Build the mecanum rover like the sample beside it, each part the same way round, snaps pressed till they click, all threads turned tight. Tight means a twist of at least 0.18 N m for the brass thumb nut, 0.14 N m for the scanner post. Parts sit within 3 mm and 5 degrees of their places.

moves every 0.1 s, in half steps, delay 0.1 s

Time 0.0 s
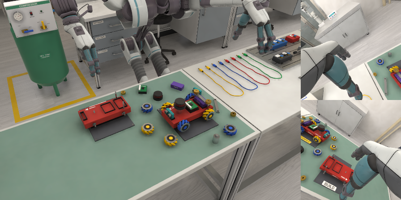C540 R432628471501600499552499414119t521486652i530630654m506630655e381536593 L596607475500600500449500586119t522514652i530370654m506370654e643597587

hold
B500499500
B500496500
B501493500
B501489500
B501485499
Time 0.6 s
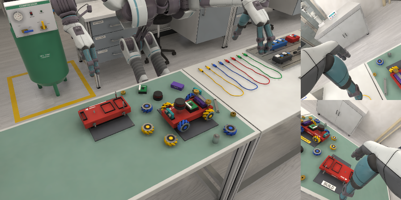C540 R430628470500600499552499414119t521486652i530630654m506630655e378536591 L595607474500600500449500586119t522514652i530370654m506370654e641597585

B501481499
B502478499
B502476500
B502473500
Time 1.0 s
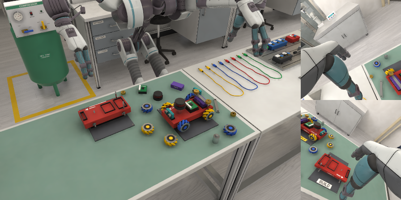C540 R423628465500600499551499414119t521486652i530630654m506630655e371536586 L587607469500600500449500586119t522514652i530370654m506370654e634597580

B503470499
B503468499
B503466499
B503464499
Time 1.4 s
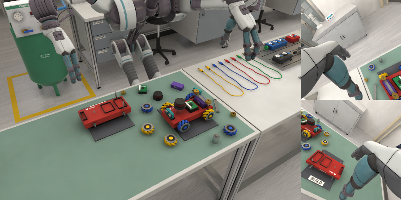C540 R412628457500600499551499414119t521486652i530630654m506630655e360536579 L577607461500600500449500586119t522514652i530370654m506370654e622597571

B503463499
B503462499
B503461499
B503461499
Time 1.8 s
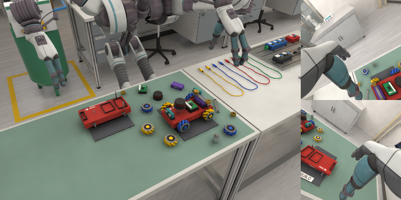C540 R398628448500600499551499414119t521486652i530630654m506630655e346536569 L563607451500600500450500586119t522514652i530370654m506370654e609597561

B503461499
B503461499
B503462499
B503464499
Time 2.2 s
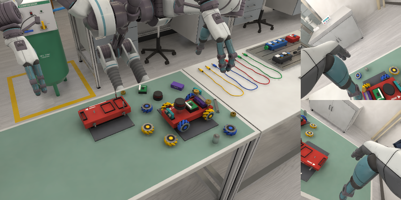C540 R383628439501600499551499414119t521486652i530630654m506630655e332536560 L548607441500600500450500587119t522514652i530370654m506370654e595597551

B503465499
B503466499
B502469499
B502471499
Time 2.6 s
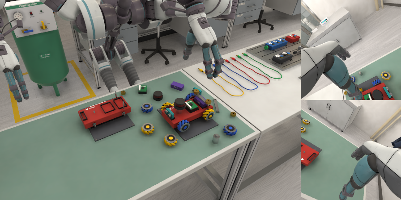C540 R371628430501600499550499414119t521486652i530630654m506630655e320536552 L535607432500600500450500587119t522514652i530370654m506370654e583597542

B502474499
B502477500
B502480500
B501483500
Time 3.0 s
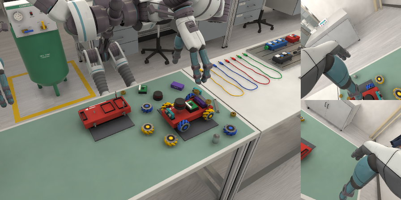C540 R361628424501600499550499414119t521486652i530630654m506630655e311536546 L526607426500600500450500587119t522514652i530370654m506370654e574597536

B501487499
B501490499
B501494500
hold
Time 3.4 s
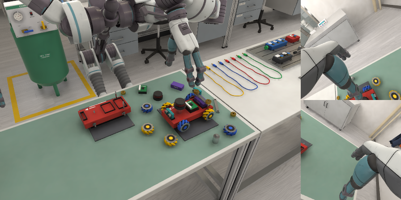C540 R356628421501600499550499413119t521486652i530630654m506630655e307536544 L521607422500600500450500587119t522514652i530370654m506370654e570596534

hold
hold
hold
hold
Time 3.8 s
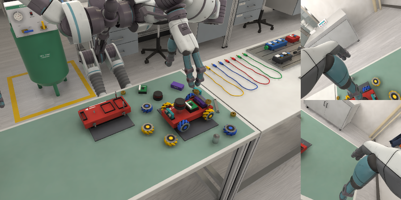C540 R357628421500600499550499414119t521486652i530630654m506630655e308536544 L522607422500600500450500587119t522514652i530370654m506370654e570597534

hold
hold
hold
hold
R500502500 L500502500
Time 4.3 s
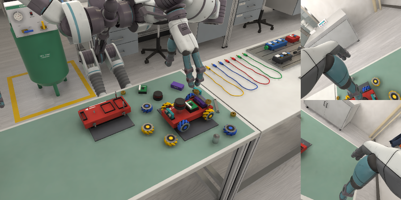C540 R357628421501600499550499414119t521486652i530630654m506630655e308536544 L521607422500600500450500587119t522514652i530370654m506370654e570597534

Re500494496 Le500498502
Re498488494 Le502494502
Re498484492 Le502490504
Re498482492 Le502490504
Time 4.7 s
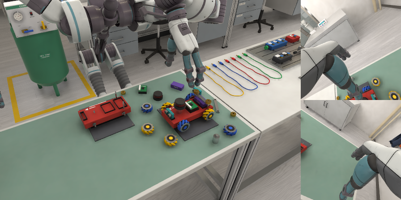C540 R357628421501600499550499414119t521486652i530630654m506630655e307534543 L521607422500600500450500587119t522514652i530370654m506370654e570595534

Re496480490 Le502490506
Re496476488 L500502500e502486506
R500502500e498472486 Le502484506
Re499470484 Le502484506
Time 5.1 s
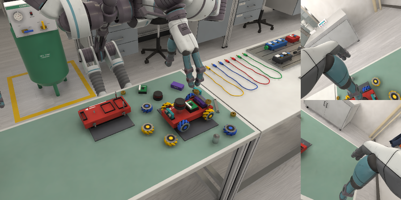C540 R357628421501600499550499413119t521486652i530630654m506630655e307529540 L521608422500600500450500587119t522514652i530370654m506370654e571592535

Re497468482 Le502482508
Re497466482 Le502480508
Re499466480 Le502480508
Re499466480 Le502480508
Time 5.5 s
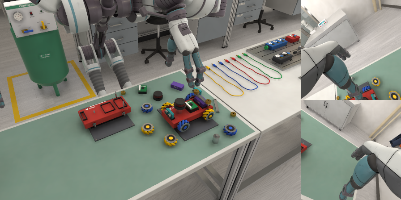C540 R357628421501600499550499414119t521486652i530630654m506630655e306522537 L521608422500600500450500587119t522514652i530370654m506370654e571588537

Re499466480 L500502500e502480508
Re499466478 Le502480508
Re501466478 Le502478508
Re501466478 Le502478508
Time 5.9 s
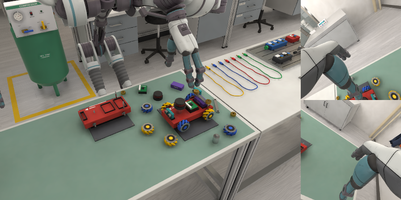C540 R357628421501600500550499413119t521486652i530630654m506630655e306515532 L521608422500600500450500587119t522514652i530370654m506370654e572583539

Re501466478 Le500478508
R500500502e501466476 Le500476508
Re501466476 Le500474508
Re501468476 L500500500e500476508
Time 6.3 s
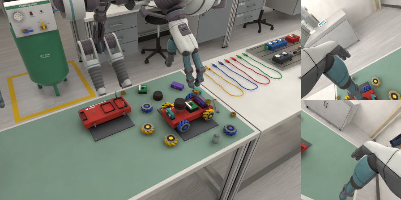C540 R357628421501600499550499413119t521486652i530630654m506630655e306507527 L521608422500600500450500587119t522514652i530370654m506370654e571578540

R500500500e503474478 Le498480506
Re503478482 L500500502e498482506
Re502482486 Le498486504
R500496500e502484490 L500494500e498486504
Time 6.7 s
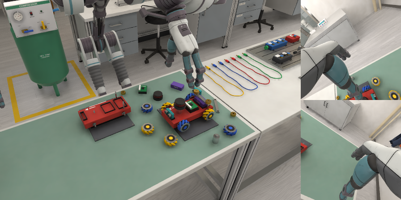C540 R357628421501600500550499413119t521486652i530630654m506630655e306503523 L521608422500600500450500587119t522514652i530370654m506370654e571574542

Re500488494 Le498490502
hold
hold
hold
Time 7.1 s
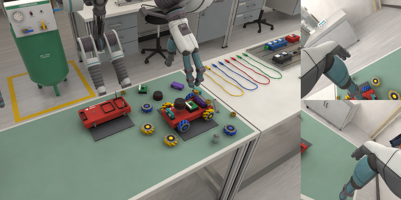C540 R357628421500600500550499413119t521486652i530630654m506630655e306501522 L521608422500600500450500587119t522514652i530370654m506370654e571573542

hold
hold
hold
L498498500e500486502
Le502462508
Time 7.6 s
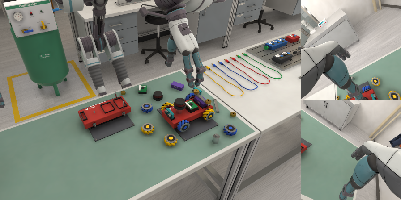C540 R357628421500600499550499413119t521486652i530630654m506630655e306501522 L521608422500600500450500587119t522514652i530370654m506370654e571572542

Le500444508
Le500442510
Le498442510
Le494434510
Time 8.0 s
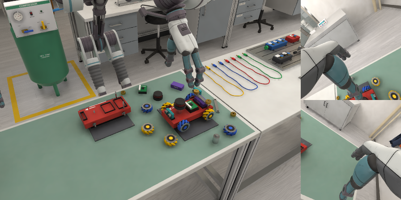C540 R357628421500600499550499413119t521486652i530630654m506630655e306501522 L521608422500600500450500587119t522514652i530370654m506370654e571560544

Le492438508
Le490440510
Le490458504
hold
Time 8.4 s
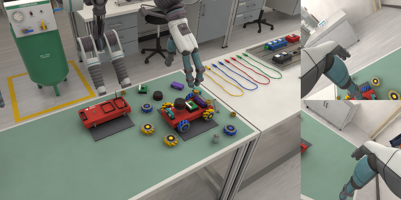C540 R357628421500600499550499413119t521486652i530630654m506630655e306501522 L521607422501600500450500587119t522514652i530370654m506370654e569548545

hold
L502496500
hold
hold
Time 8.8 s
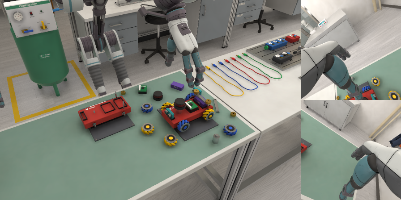C540 R357628421500600499550499413119t521486652i530630654m506630655e306501522 L521607422500600500450500587119t522514652i530370654m506370654e569548545

hold
hold
R500500498500500498500
R500500496498500496500
R500502494496500494500
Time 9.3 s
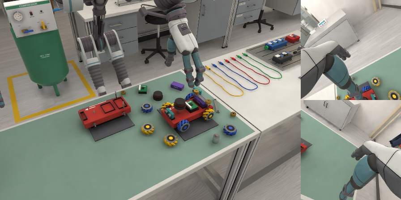C540 R357628421501600499550499413119t521486652i530630654m506630655e304502522 L521608422500600500450500587119t522514652i530370654m506370654e569548545

R500504492496502494500e490512498
R502504488496502492500e488514496
R504502486496502492500e480522499
R504504486496500490500e474532501
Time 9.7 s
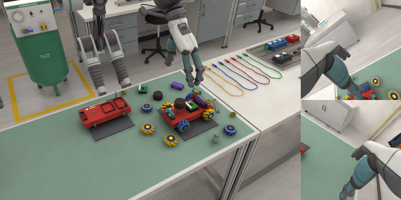C540 R357628418507600496549494413119t521486652i530630654m506630655e301506522 L521607422500600500450500587119t522514652i530370654m506370654e569548545

R505506484494502488500
R505508482492502488500
R505506478492502488500
R507508476492504486500e468548497
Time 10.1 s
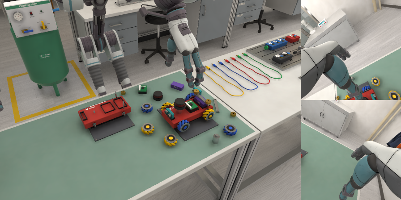C540 R359630415515599492547486413119t521486652i530630654m506630655e294515522 L521607422500600500450500587119t522514652i530370654m506370654e569548545

R509510474493504484500e470550495
R511512472493504484500
R513514470493504484500
R515516468491504484500
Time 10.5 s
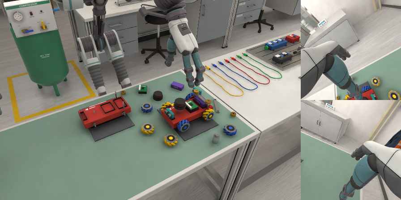C540 R361632409526596486542476413119t521486652i530630654m506630655e288527521 L521608422500600500450500587119t522514652i530370654m506370654e569548545

R519518467491506484500
R523520465492506486500
R527520463492506486500
R531522463492506486500
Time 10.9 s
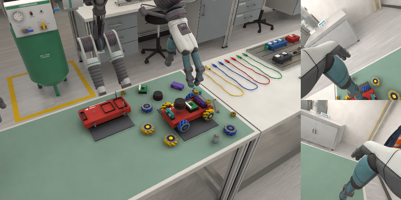C540 R366635401536591480536467413119t521486652i530630654m506630655e283542517 L521607422500600500450500587119t522514652i530370654m506370654e569548545

R535524463492506486500e487586474
R541528461494506486500e491590470
R551532460496506486500e497600462
R559534460498504488500e505596458
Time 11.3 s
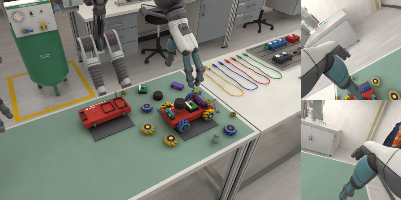C540 R375640393545586475528460413119t521486652i530630654m506630655e281560510 L521607423500600500450500587119t522514652i530370654m506370654e569548545

R565528462498502490500
R575530464498500490500
R583526469500500492500
R589524471502498494500
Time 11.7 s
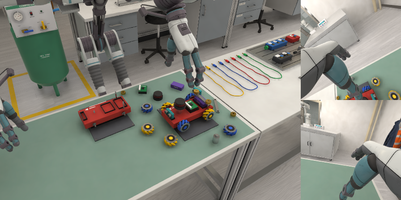C540 R390647385551582474524457413119t521486652i530630654m506630655e285577500 L521607422500600500450500587119t522514652i530370654m506370654e569548545

R597524473502496494500e538576445
R609520475504494494500e548566439
R631514476504492496500
R659516483506486498500
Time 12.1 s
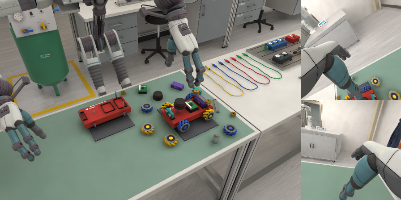C540 R406651380555581477525459412119t521486652i530630654m506630655e293590490 L521607422501600500450500587119t522514652i530370654m506370654e569548545

R660510489504484502500
R638508496504484506500
R624504502502482510500
R622498508500478512500
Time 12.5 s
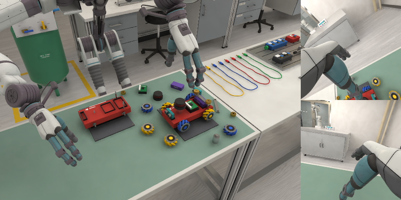C540 R439654379555583487536463415119t521486652i530630654m506630655e311599473 L522608422500600500450500587119t522514652i530370654m506370654e569548545

R620496514497476516500
R615496518497474518500
R607496521497474518500
R591496523497474518500e571486458
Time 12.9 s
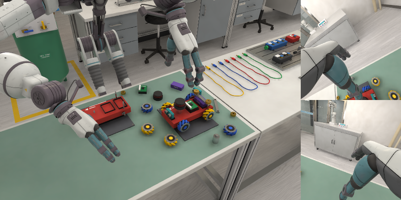C540 R464653382546589496556467424119t521486652i530630654m506630655e328600461 L521607422501600500450500587119t522514652i530370654m506370654e569548545

R575496524497474516500e565474462
R559496522496474514500e557466468
R549500520496476514500e553464472
R545496519498478514500e549460476
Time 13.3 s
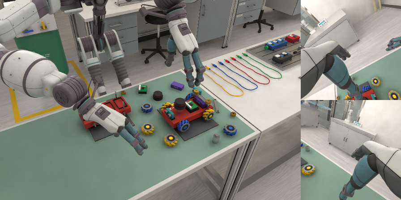C540 R479653388536593501573473437119t521486652i530630654m506630655e341593454 L521607422500600500450500587119t522514652i530370654m506370654e569548545

R543494521498478514500e549460478
R543490525496478512500e547458479
R541486527496480512500e547456481
R537486527498480514500e544456485
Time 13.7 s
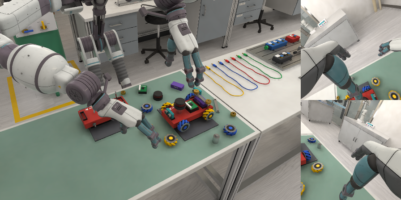C540 R489652393526597504584479451119t521486652i530630654m506630655e351584450 L521608422500600500450500587119t522514652i530370654m506370654e569548545

R535482527498482514500e544454487 L500498500
R531484527498482512500e542454489
R525484523498484512500e540454491
R521482521498484512500e532458495
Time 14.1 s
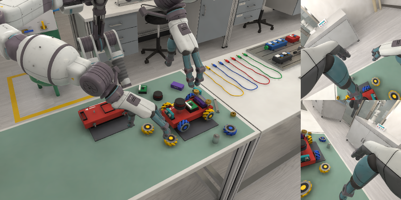C540 R495649399516599504592487463119t521486652i530630654m506630655e360574447 L521608422500600500450500587119t522514652i530370654m506370654e569548545

R517484519496486510500e532464495
R514484514496488510500e530462497
R514482512498488508500e528462499
R510486512498490508500e526468499
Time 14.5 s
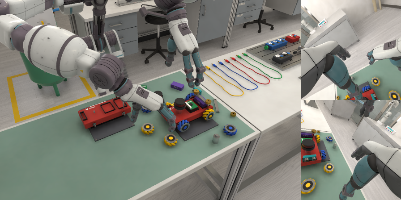C540 R499645402508600502596493473119t521486652i530630654m506630655e367566447 L521607422500600500450500587119t522514652i530370654m506370654e569548545

R508488510498492508500e520472501
R506490510498492506500e518474501
R506488506498492506500e518478501
R504492506498494506500e514484500
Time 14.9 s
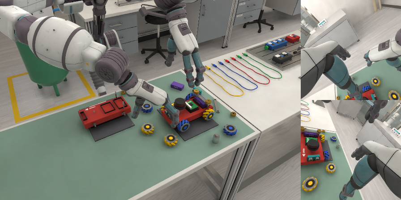C540 R500643404503600501598497480119t521486652i530630654m506630655e371561447 L521608422500600500450500587119t522514652i530370654m506370654e569548545

R504490504498496504500e510480502
Re508490500
R502496500500498502500
R500498500
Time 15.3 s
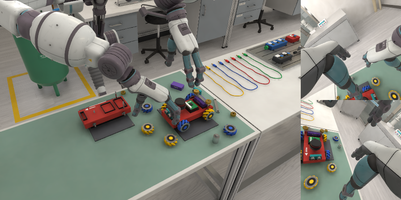C540 R500641405500600500598500482119t521486652i530630654m506630655e372558447 L521607422500600500450500587119t522514652i530370654m506370654e569548545

hold
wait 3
Ri502500500m501500500
Ri503500500m502500500
Ri503500500m503500500
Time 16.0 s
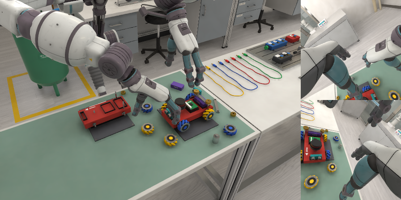C540 R500641405500600500599500483119t521486652i531629654m506630655e372558447 L521607422500600500450500587119t522514652i530370654m506370654e569548545

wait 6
Li502500500m501500500
Li503500500m502500500
Li503500500m503500500
hold
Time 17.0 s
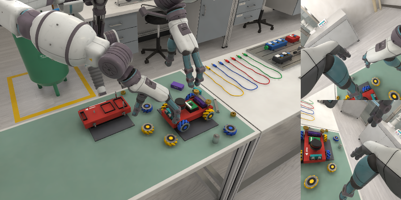C540 R500641405500600500599500483119t521486652i533629654m509630655e372558447 L521607422500600500450500587119t522514652i532371654m507370654e569548545

hold
hold
hold
L503520528500510500500t500499500i501504501m500501500
L506544560500520500500t500496501i501508501m500505500
